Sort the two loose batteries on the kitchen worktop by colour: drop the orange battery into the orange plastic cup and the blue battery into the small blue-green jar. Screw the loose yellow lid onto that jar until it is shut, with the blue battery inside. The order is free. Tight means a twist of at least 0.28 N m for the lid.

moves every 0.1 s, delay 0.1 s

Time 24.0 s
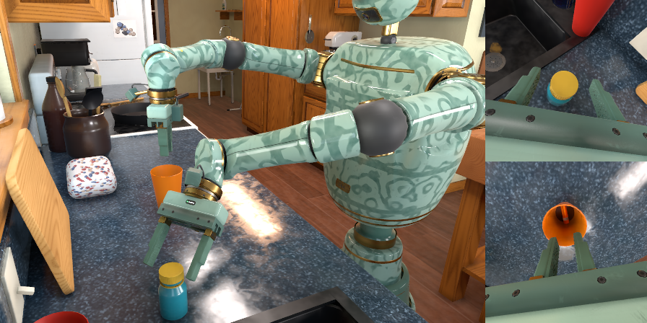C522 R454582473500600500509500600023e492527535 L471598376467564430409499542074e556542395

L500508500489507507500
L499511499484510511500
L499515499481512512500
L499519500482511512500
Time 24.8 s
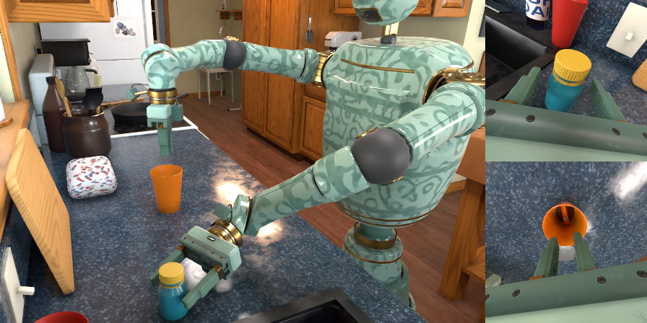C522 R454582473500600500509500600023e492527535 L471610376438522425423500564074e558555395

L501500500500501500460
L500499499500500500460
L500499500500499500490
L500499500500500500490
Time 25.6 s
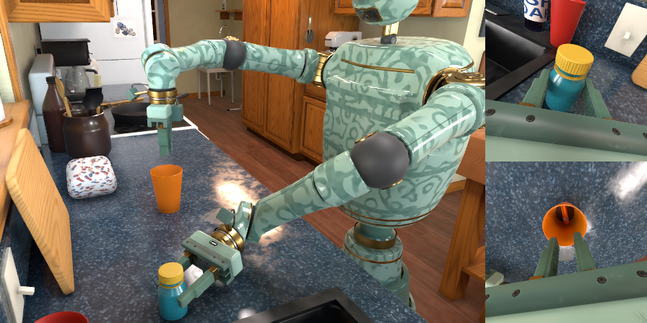C522 R454582473500600500509500600023e492527535 L471610376437521425423500564047e558555395

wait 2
L501488503500501500500
L501477508500502500500
L503474524500505500500
L506477542500509500500
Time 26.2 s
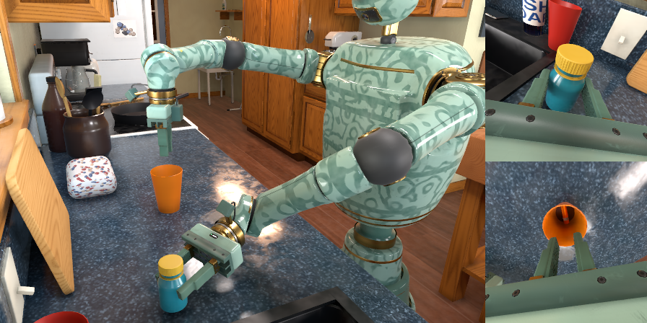C522 R453582473500600500509500600023e492527535 L471604379435521427425500566047e559551392

R502499499 L507484555499511500500
R506497494 L508493563499512500500
R515494482 L509498566500512501500e491505512
R525493469 L509501566500512501500e488507517
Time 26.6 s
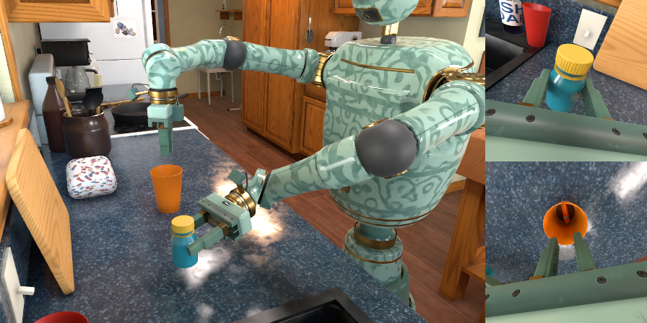C522 R455581471500600500509500600023e493526532 L474599404424522439437501578047e557550394

R533494460 L509505566500513500500e488510519
R537496456500500500540 L509507564500513500500e488512521
R537501455500500500540 L508507551500511501500e490510518
R535505457499500500527 L505506535500508501500
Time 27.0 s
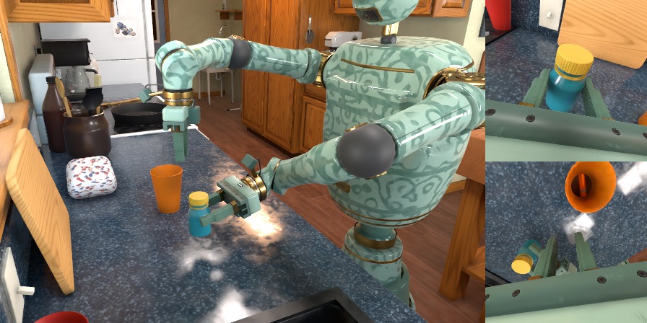C522 R470579453500600500509500600057e498526518 L477602432414521454453500588047e552555402

R528506465 L503504518
R520505476
R510503489 L500499501500501500500
R503501497
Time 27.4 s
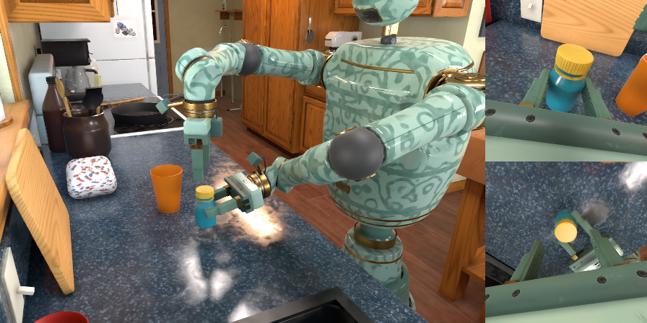C522 R481582440500600500509500600068e503528509 L478603438411521458458500591047e551556404

hold
hold
R501505502
R501513503
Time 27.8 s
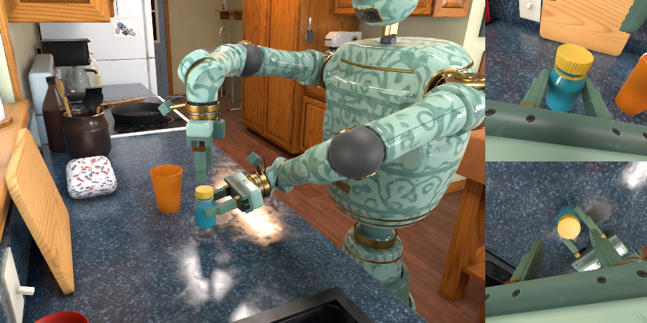C522 R481582439500600500509500600068e503529509 L478603438411521459458500591047e551556404

R501520503
R500523502
R501519501
R501512501
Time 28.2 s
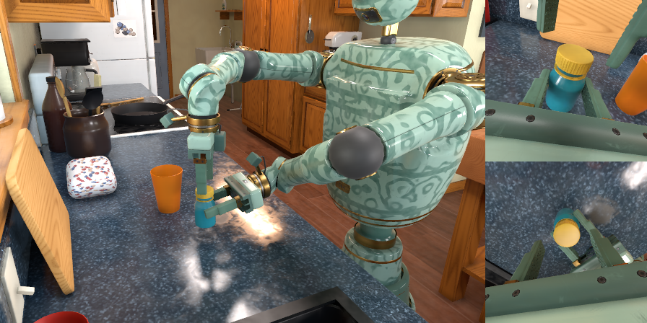C522 R481591440500600500509500600068e501534510 L478603438411521459458500591047e551556404

hold
R500501500
hold
R501499500500500500460
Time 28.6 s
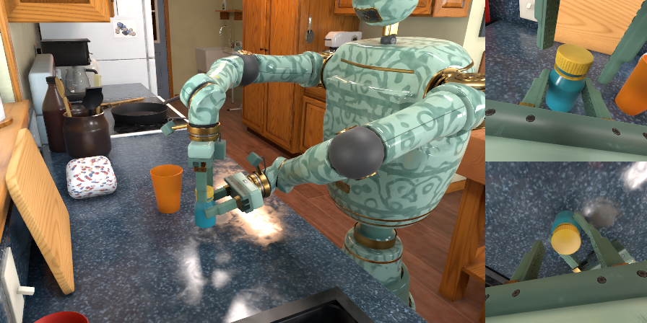C522 R481594440500600500509500600068e501535510 L478603438411521459458500591047e551556404

R501499501500500500460
R501499501500500500460
R500499500500500500490
R500499500500500500490
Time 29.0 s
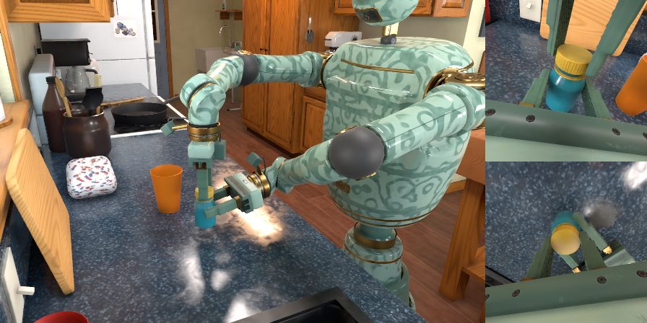C522 R481594441500600500509500600039e501534510 L478603438411521459458500591047e551556404

R501499500500500500490
hold
L501499501
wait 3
R500500500500513500500
R500500500500528500500
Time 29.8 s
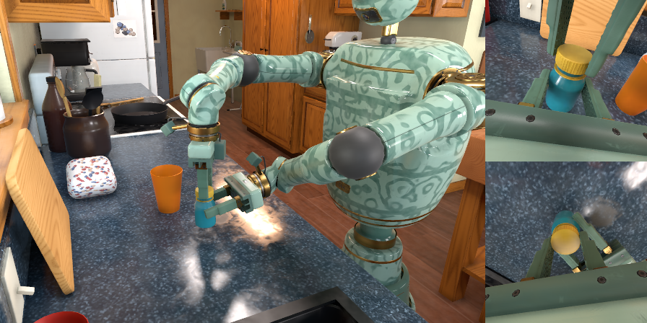C522 R481594441500600500512500599039e501535510 L478603438411521459458500591047e551556404

R500500500500540501500
R501500500500548501500
R501500500500552500500
R501500500500552500500
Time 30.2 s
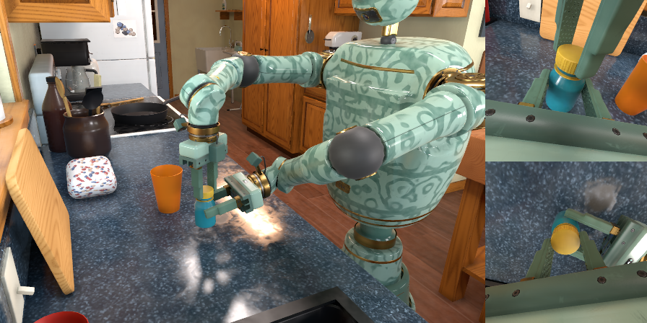C522 R481594440500600500569500572039e501536510 L478603438411521459458500591047e551556404

R501500500500551501500e499509501
R501500501500552501500
R501501501500553500500
R501500501500552500500
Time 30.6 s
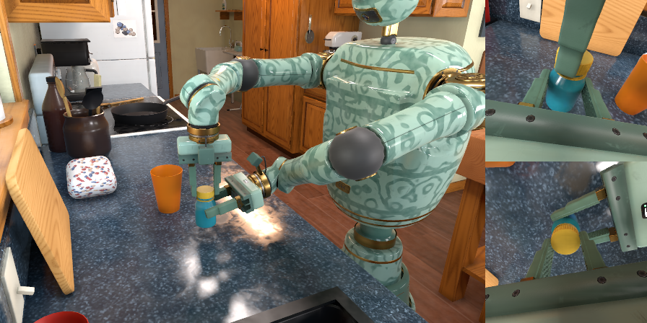C522 R481594440500600500600500500039e501539510 L478603439411521459458500591047e551556404

R502500500500551500500
R502500500500552500500
R503501500500552500500
R503501500500552500500
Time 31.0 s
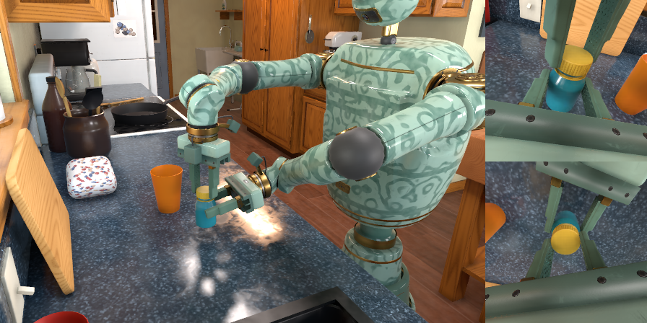C522 R480594440500600500570500429039e501541510 L478603438411521459458500591047e551556404

R503500500500552500500
R503500500500552499500
R503500500500551499500
R504500500500551500500e502510498
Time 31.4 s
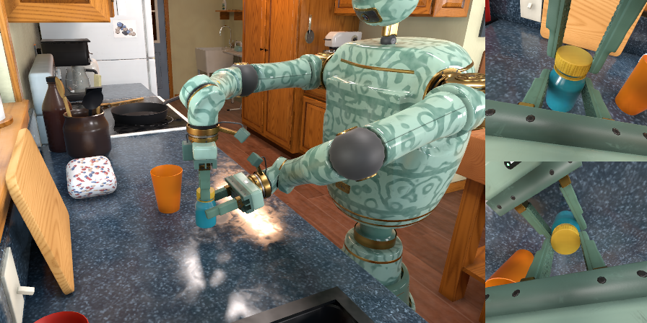C522 R480594441499600500497500400039e501543510 L478603438411521459458500591047e551556404

R504500499500552500500
R504500499499552499500 L499498501499500500500
R503501499499552499500
R503501499500551499500e501502498
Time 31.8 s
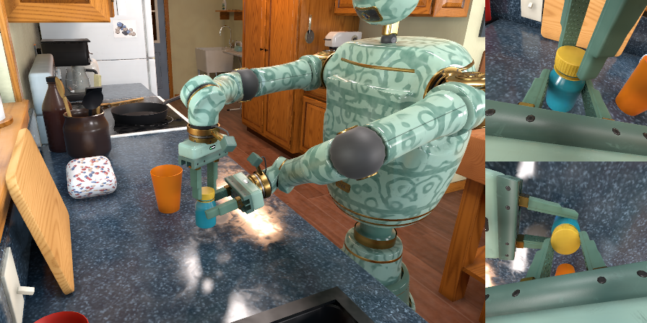C522 R480594441499600500427499432039e501547510 L478603438412521458457499590047e551556404

R503500499500544499500
R503500499500536499500e501498499
R503500499499528499500
R503500499499523500500
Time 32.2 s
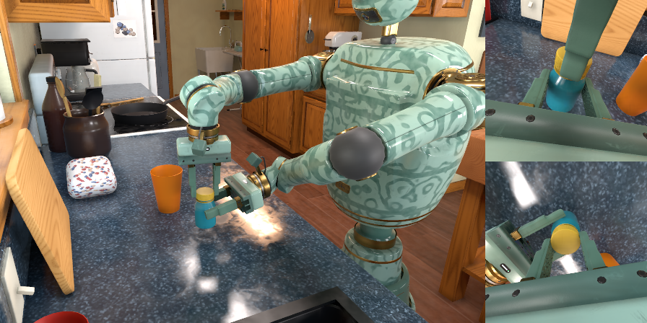C522 R480595441500600500401500488039e501546510 L478603438411522459458499591047e551555404

R502500498499517500500
R501500498499511500500
R501500498499506500500 L501498503
hold
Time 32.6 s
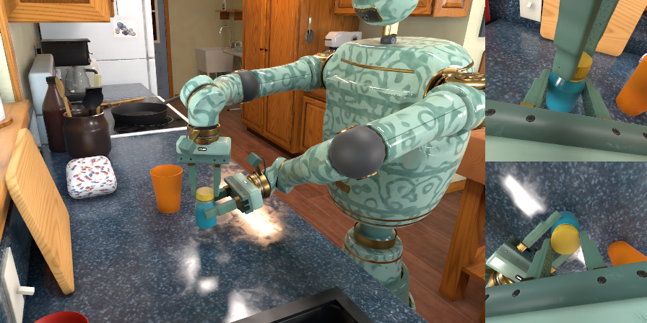C522 R481595441500600501400500509039e501547510 L478603438411521459458500591046e551555404

hold
R501499500500500500500
hold
hold
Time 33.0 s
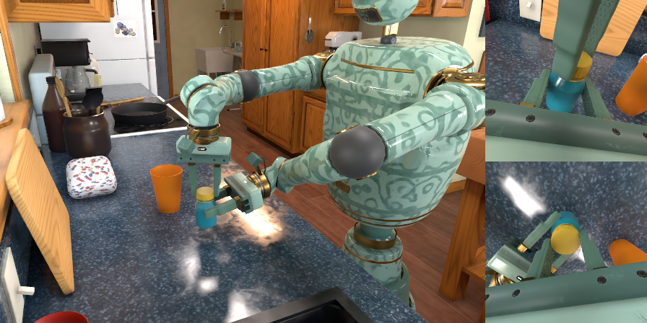C522 R481594441500600501400500509039e501546510 L478603438411521459458499591046e551555404

hold
R501499500500500500500
hold
hold
hold
R501499500
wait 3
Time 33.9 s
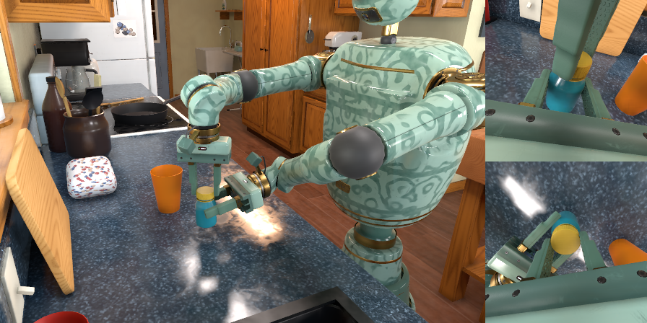C522 R481594442500600501400500509039e501546510 L478603438411521459458500591046e551555404

R501500500500500500531
hold
R500499500
hold
R501498500
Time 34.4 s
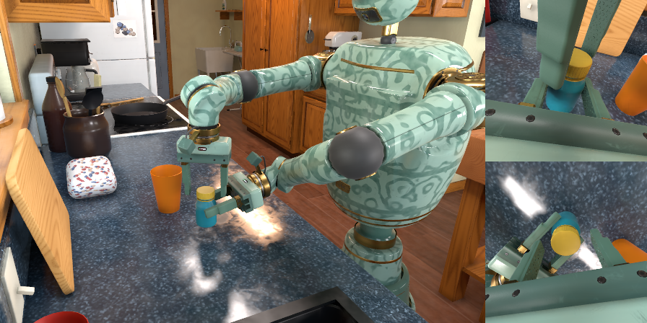C522 R481594442500600501400500509070e501546510 L478603438411521459458500591046e551556404

R502488499499501500500
R503474500
R510460510 L501499499
R518452521 L500498496500499500500
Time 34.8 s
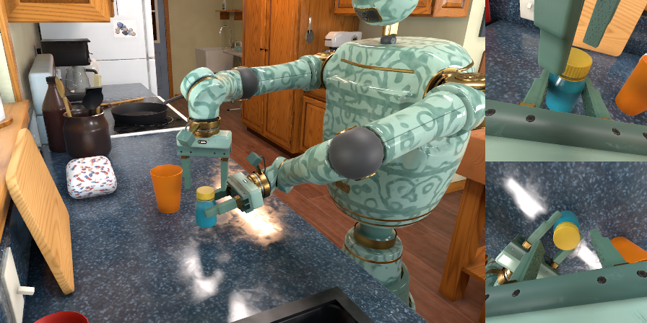C522 R482587442500600500401500510070e499541512 L478603438411521459458500591046e551556404

R519459524 L498495483500496500500
R517472521 L496492466500492500500
R510486512 L494492449500490500500
R504496504 L493493439500488500500e511486480
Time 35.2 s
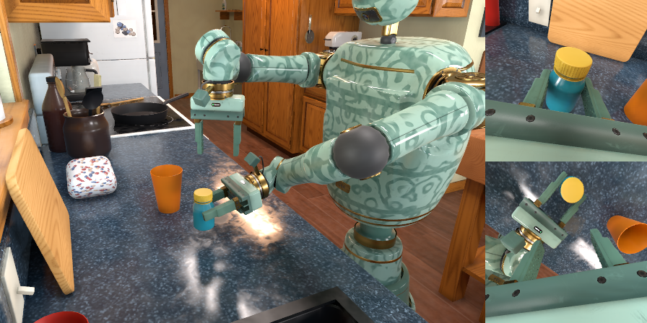C522 R489571451499600499401499510070e495534521 L477601428415521451450500587046e554553398

L492495436500488500500
L492497437500488500500
L492499437499488500500
L493503438499488500500e506497493
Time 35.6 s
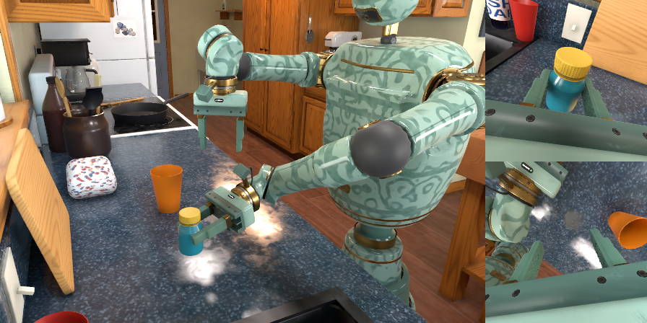C522 R489571451500600500401500510070e495534521 L473599399425521437435500576046e559550392

L495509446500489500500e501502499
L496514457500490500500
L498520475500494500500
L500521492500498500500
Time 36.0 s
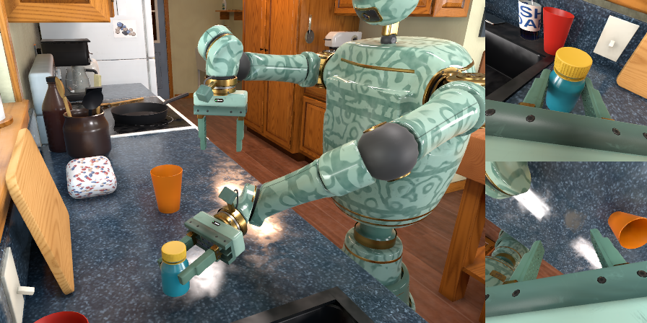C522 R489571451500600500401500510070e495534521 L471604376436521426424500565046e559553392

L501516501
L501508502
L501503501
hold
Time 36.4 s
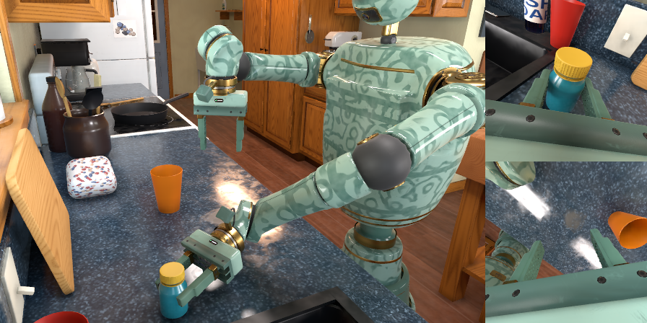C522 R489571451500600500401500510070e495534521 L471610376437521425424500564046e558556394

hold
hold
L500499501500500500538
hold
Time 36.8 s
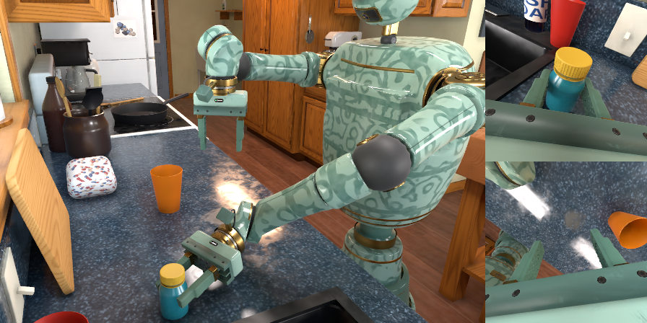C522 R489571451500600500401500510070e495534521 L471610376437521425424500564060e558556394

hold
hold
L505497505
L512492514
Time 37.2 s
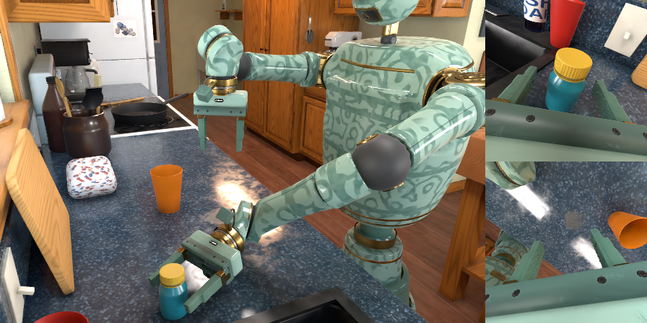C522 R489571451500600500401500510070e495534521 L471610377437521425424500565084e559556393

L520481523
L526466530e508484487
L526459529e507482488
L519463521
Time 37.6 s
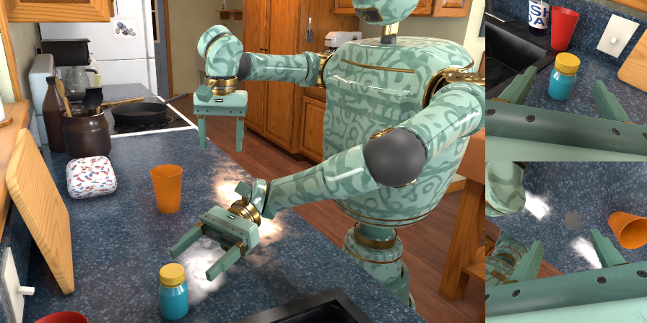C522 R490571451500600500401500510070e495534521 L481597389437521426424500565084e562550388

L511474512
R500499500 L504487505
L501496501
hold
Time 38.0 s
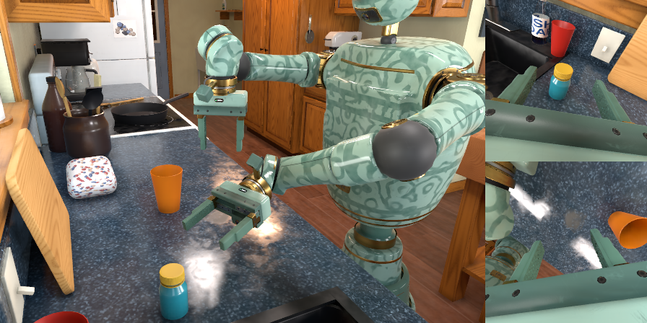C522 R489571451500600500401500510070e495534521 L484591392437521425424500564084e563548386

hold
hold
hold
hold
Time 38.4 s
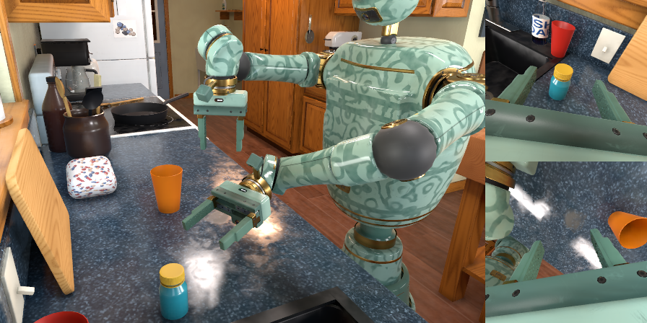C522 R489571451500600500401500510070e495534521 L484591392437521425423500564084e563548386

hold
hold
hold
hold
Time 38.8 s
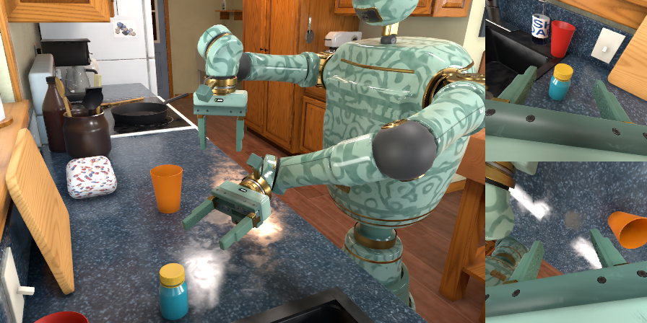C522 R489571451500600500401500510070e495534521 L484591392437521425423500564084e563548386

done
